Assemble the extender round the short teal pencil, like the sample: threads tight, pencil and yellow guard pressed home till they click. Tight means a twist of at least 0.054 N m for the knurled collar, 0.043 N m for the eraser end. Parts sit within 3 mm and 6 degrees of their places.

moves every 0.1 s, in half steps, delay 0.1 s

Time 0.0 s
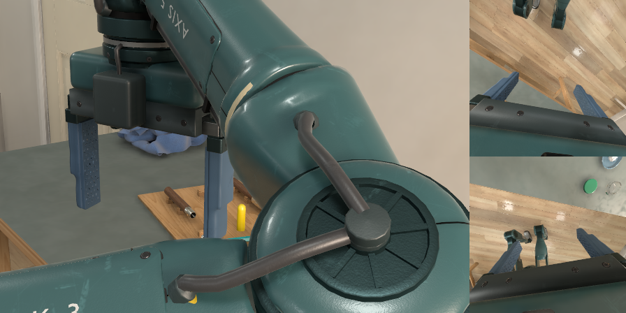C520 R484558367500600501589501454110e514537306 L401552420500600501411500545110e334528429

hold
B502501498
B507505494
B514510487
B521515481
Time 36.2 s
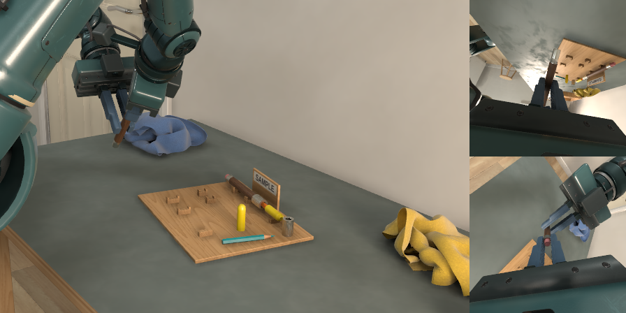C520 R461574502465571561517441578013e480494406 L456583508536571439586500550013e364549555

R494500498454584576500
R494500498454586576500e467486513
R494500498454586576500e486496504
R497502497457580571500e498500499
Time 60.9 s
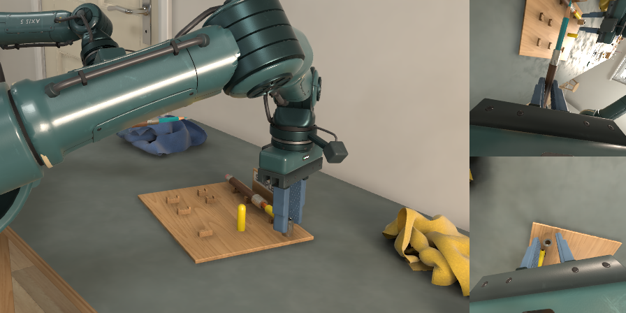C520 R525610476501600500439500420032e505530408 L457583508536571439536429439013e364553555

hold
hold
hold
hold
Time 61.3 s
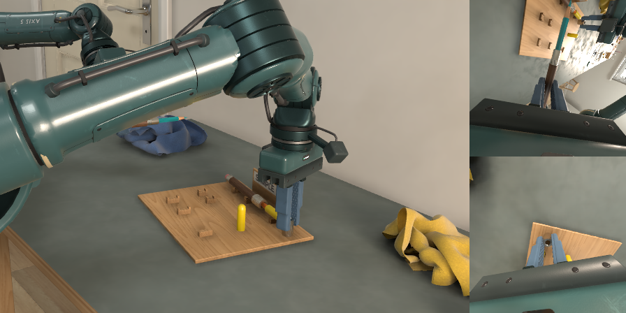C520 R525610476500600500439500420016e505530408 L457583508536571439536429439013e364553555

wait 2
R498492499499498502500 L500500500504506495500
R498480501501494502500 L500500500506514487500
R491458501508482502500 L500500500511526478500
R476436503513466504500 L500500500518534470500
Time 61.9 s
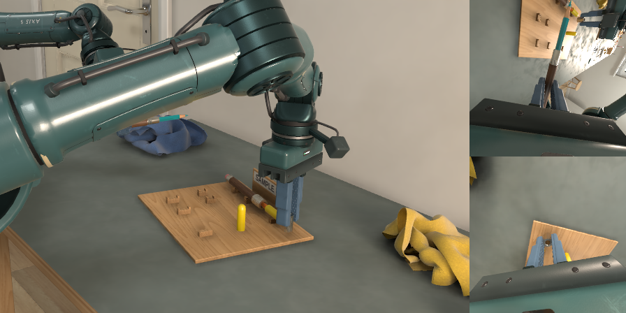C520 R524607476499600501442500418016e505529407 L457583508536570439527429435013e364553555

R456414505523444507500 L500498500522542463500
R439402508533424508500e507470431 L500498500523546459500
R424398510540412506500e508478427 L500500500523548459500e500498500
R411400510544408501500e508490431 L501500498526548458500
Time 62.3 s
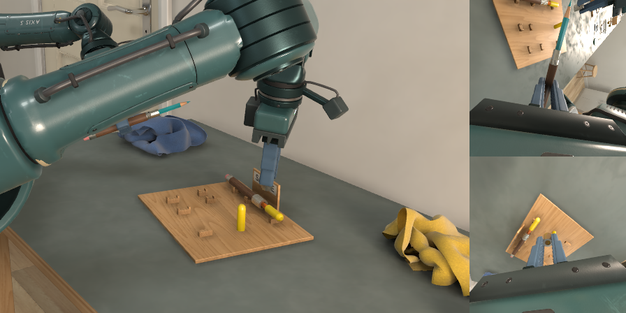C520 R514589477492598518483517403016e506523396 L457583508536570439486439422013e364554555

R402404512548408494500e509500438 L500500500526550458500
R398408513552410489500e508508448 L500500500526550458500
R396412518555412483500e506512460 L500500500523548459500
R393418522557416478500 L500500500523548459500
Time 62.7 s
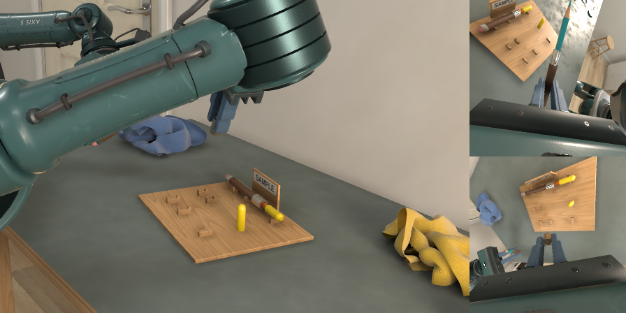C520 R493569480478588541546547424016e508522383 L457583508536571439443465426013e364554555

R398434527556426475500 L500500500522546461500
R408452528551436476500 L500500500521540465500
R431474527541454481500 L500500500514530475500
R456488520527472487500 L500500500509520484500
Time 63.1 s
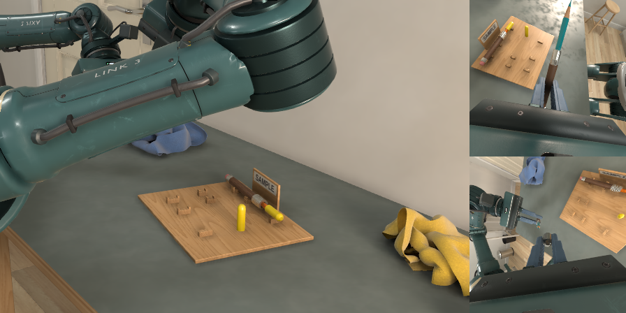C520 R473556485466574559581554478016e509526380 L457583507536571439417494445013e365555555

R478496510514486494500
R493500504 L500500500503502497500
hold
hold
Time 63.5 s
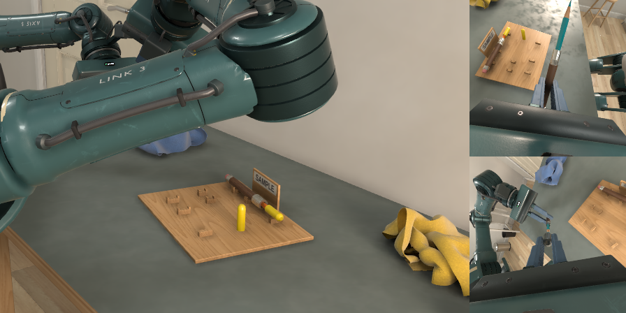C520 R469555487464569562585552491016e510528382 L457583507536571439414500450013e365555555

R500502500
R498504499
R494512506
R490520514
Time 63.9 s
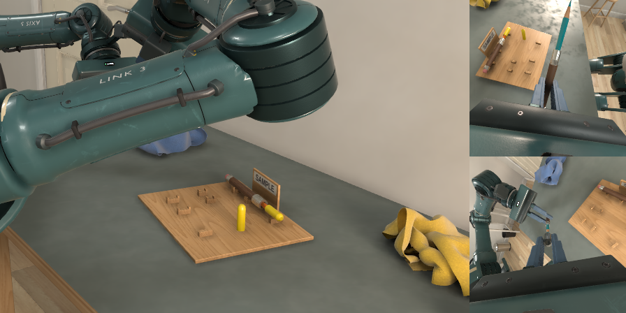C520 R468556487464569562585552491016e510528382 L457583508536571439414500450013e365555555

R487528523e497494524
R483532528e497496530
R482536532
R482536532
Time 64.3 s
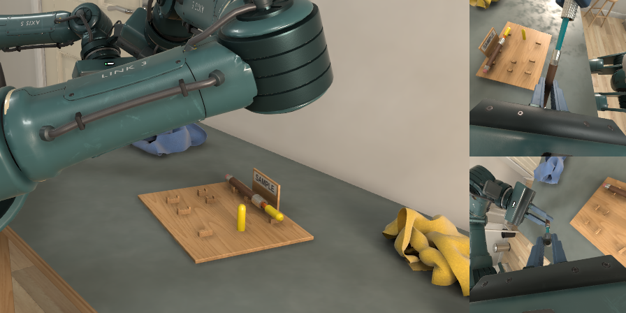C520 R465562492464570562585552491016e510528386 L457583508536571439414500450013e365555555

R482534530
R484530526
R488524519
R491518514 L502498499498500499500
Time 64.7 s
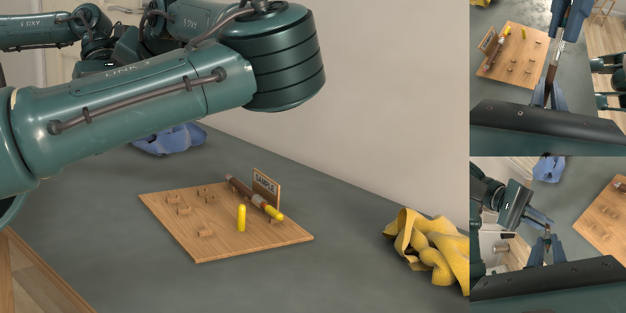C520 R462568498464569562585552491016e510530394 L456584508535571439414500450013e365555555

R495512509
R496508505498500499500
hold
hold
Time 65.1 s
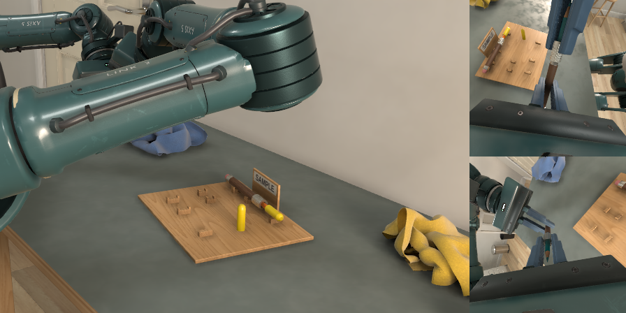C520 R461571500464570562585552490016e509530396 L457583507535571439413500450013e365555555

hold
R498502501
R498504501
R498504501500500500500
hold
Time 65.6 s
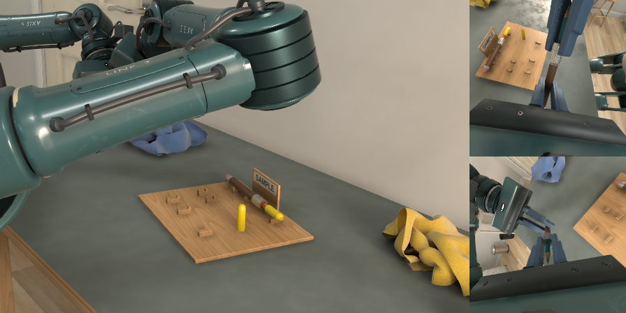C520 R461571501465570562585552490016e509530397 L457584507535571439413500450013e365555555

L500498500
R498500499
R498500499496506505500
R498500499482534530500
R498502499467566559500e490470499
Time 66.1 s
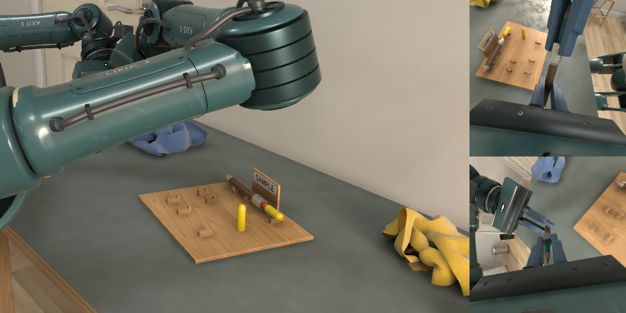C520 R461571501465570562584553488016e509530397 L457583507535571439413500450013e365555555

R498502501459582573500
R498502501456586574500
R498500499456586574500e480456502
R498500499456586576500
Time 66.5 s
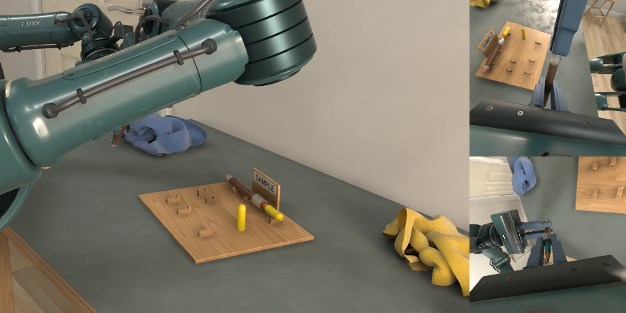C520 R461571501465570562532572438016e507523397 L457584508535571439413500450013e365555555

R498502499456586576500e475456505
R498502501456586576500
R498502501456584576500
R498500499456584576500e470458508
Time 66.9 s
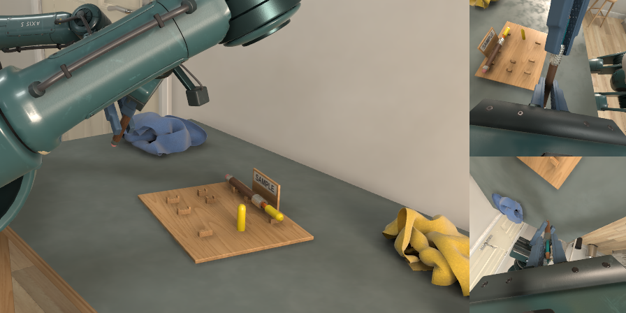C520 R461571501465570562452544424016e502514397 L456584507535571439413500450013e365555555

R498502499454586576500
R496502499454586576500
R498502499456586576500
R498502499456584574500
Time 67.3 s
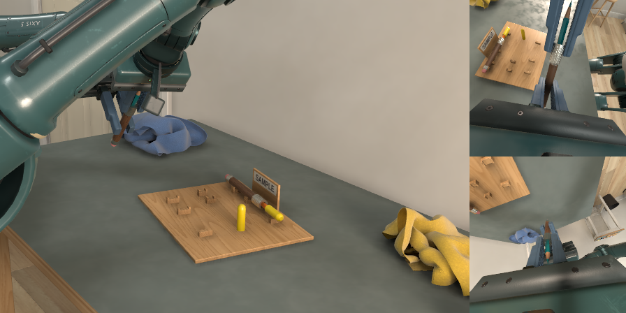C520 R461571501464570562407483466016e496506398 L456583507535571439413500450013e365555555

R498500499454584576500
R496500501454584576500
R496502501456586576500
R496502499456586574500
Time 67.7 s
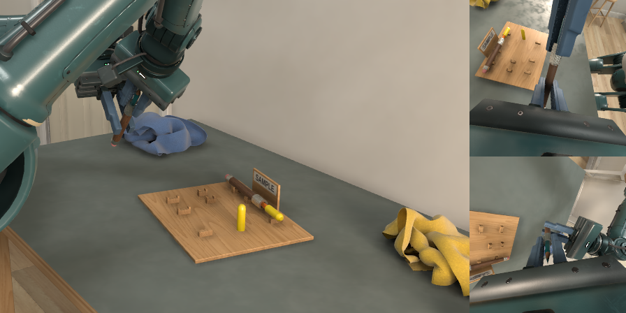C520 R461571501464570562432435534016e490500400 L457583507535571439413500450013e365555555

R498502499454586576500
R496502499454584576500
R496502499456584576500
R496502499461572565515
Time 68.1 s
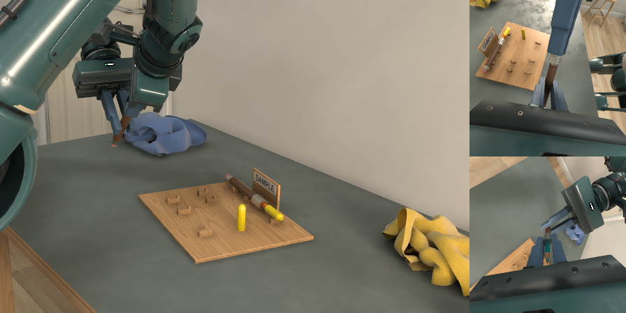C520 R461571501464569562508436576016e484495402 L457583507536571439413500450013e365555555

R496500499490516514508
R498500501521452458500
R502500501540420431500
R502500501544414424500
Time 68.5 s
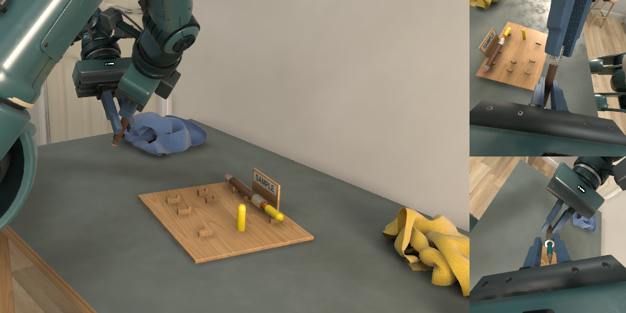C520 R460571501464570562526444579024e482494403 L457583508536570439414500450013e365555555

R500498500544414424500
R499498502544414426500e526520491
R502500501544414426500
R500500500544414426500
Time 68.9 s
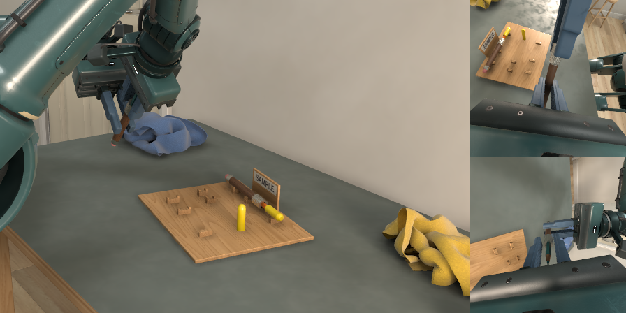C520 R461571501464570562446431548024e488498401 L457583508536571439414500450013e365555555

R500500500544414426500
R500500500544414426500
R500500500544414426500
R500500500544414426500
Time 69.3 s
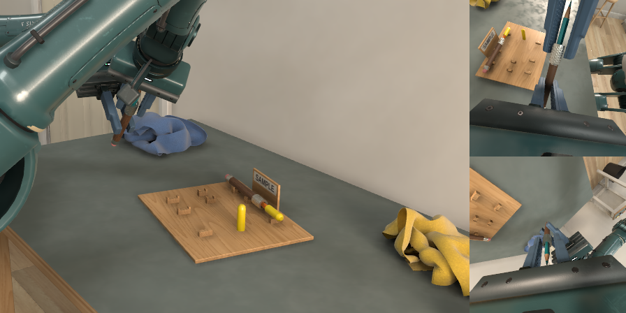C520 R461571501464570561407469481024e494505399 L457583508536571439414500450013e365555555

R500500500544414426500
R500500500544414426500
R500500500544414426500e525536495
R500502500544414426500
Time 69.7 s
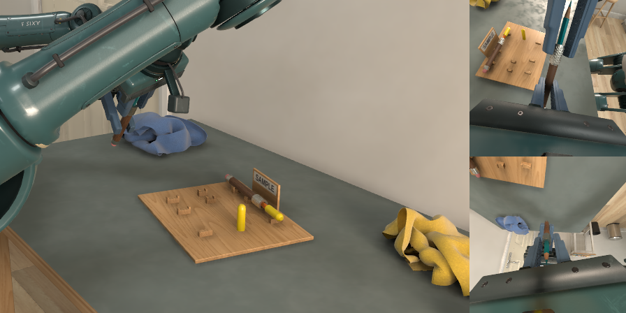C520 R461571501464570562437531429024e501513398 L457583508536571439414500450013e365555555

R500502500544414426500
R500502500544414426500
R500500500544414424500
R500500500544414426500e515536498
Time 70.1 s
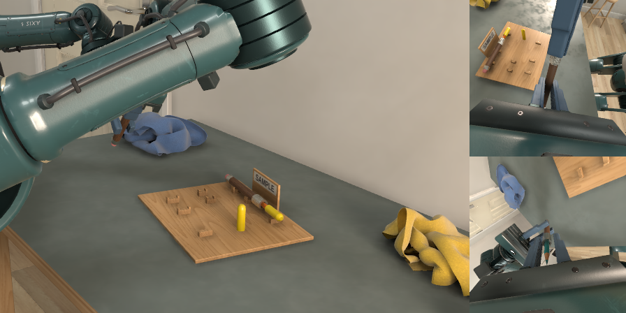C520 R461571501464570562514569429024e506522397 L457583508536571439414500450013e365555555

R500500500544414426500
R500500500537426434488
R500500500509484486500
R500500500477546541500e492478498
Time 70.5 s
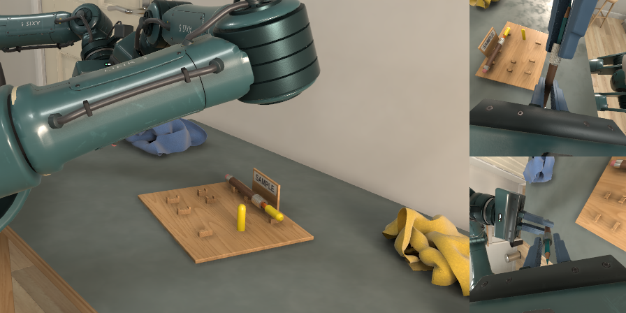C520 R461571501465570562579558479023e509529397 L457583508536571439414500450013e365555555

R500500500460580569500
R500500500456586574500
R500500500456586576494
R500500500456586576500e479454502
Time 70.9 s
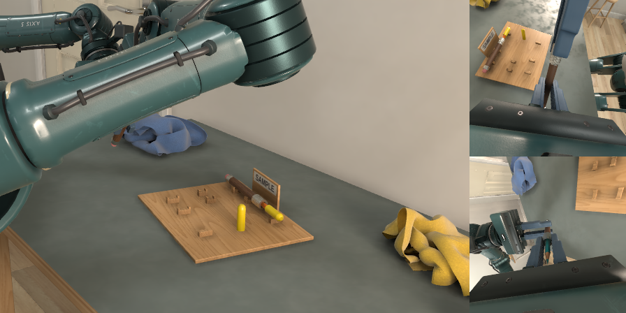C520 R461571501465570562533572438017e507524397 L457583507536571439414500450013e365555555

R500500500456586576500
R498500499456586574500
R501502498454586574500
R499502498454586576500
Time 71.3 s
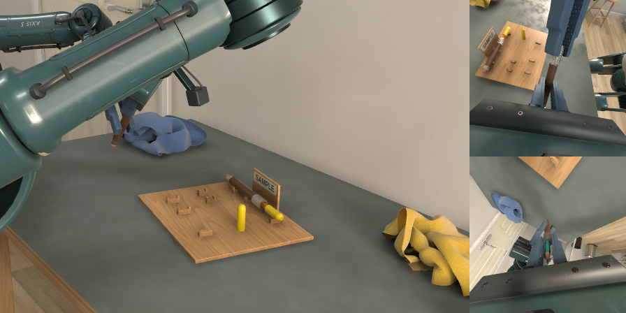C520 R461571501464570562452544424016e502515397 L457584507535571439414500450013e365555555

R498502499456586576500
R498500499456586574500
R498500499454586576500e466458508
R499500498454586576500
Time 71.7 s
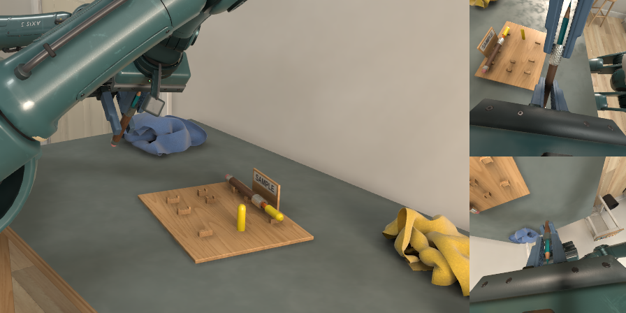C520 R461571501464570562407483466016e497507398 L457584507535571439413500450013e365555555

R498502499456584574500
R496502499456584574500
R496500499456586576500
R496500499456586576500
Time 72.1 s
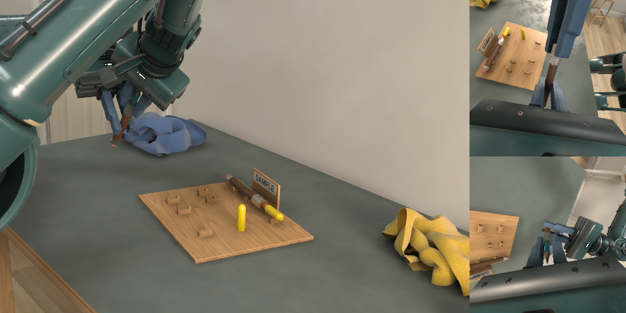C520 R461571501464570562432435534016e490500400 L457583507535571439413500450013e365555555

R496500499456584576500
R496500499454584576500
R494500498454584576500
R494500498457578571500
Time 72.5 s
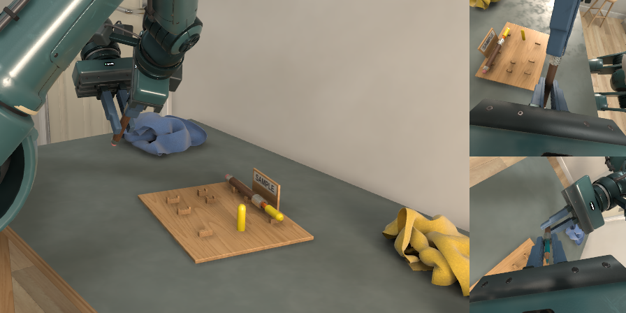C520 R461571501464570562507436576016e484495402 L457583507536570439413500450013e365555555

R496500499474550544500
R496500499490518518500
hold
hold
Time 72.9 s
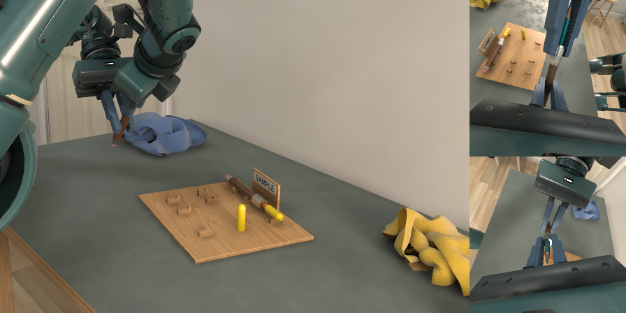C520 R461571501465570563555461574016e479492404 L457583507536570438413500450013e365555555

R496500499518464470515
R496498499536428438508
R498498499544412424500
R499498502544414424500
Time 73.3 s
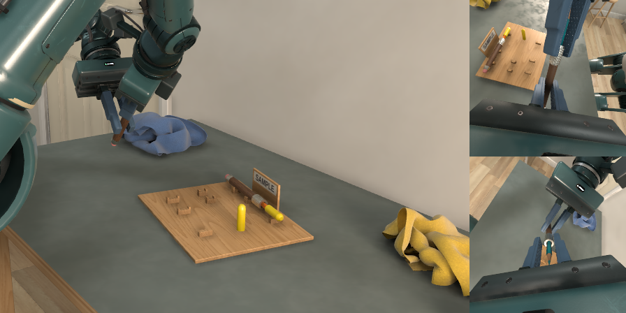C520 R461571501464570562526444578027e482494403 L457583508536570439414500450013e365555555

R499500502544414426500
R499500502544414426500
R500498500544414426500
R498498499544414426500e523520492
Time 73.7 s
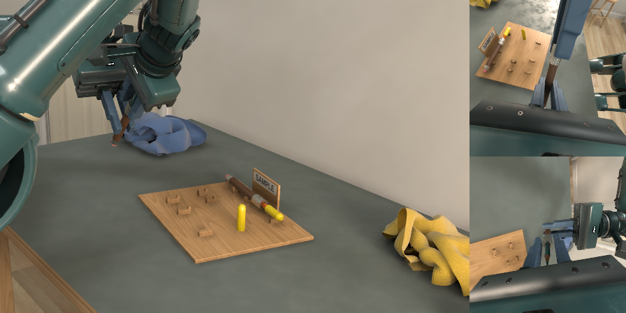C520 R461571501464570562446430547024e489499401 L457583508536571439414500450013e365555555

R498500499544416426500
R498502499544416424500
R501500498544414426500
R501500498544414426500
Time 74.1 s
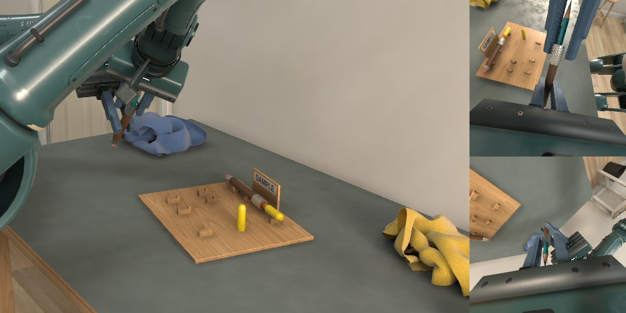C520 R460571501465570562407469481024e494504399 L457583508536571439414500450013e365555555

R500500500544414426500
R498502499544414426500
R501502498544414426500
R501502498544414424500
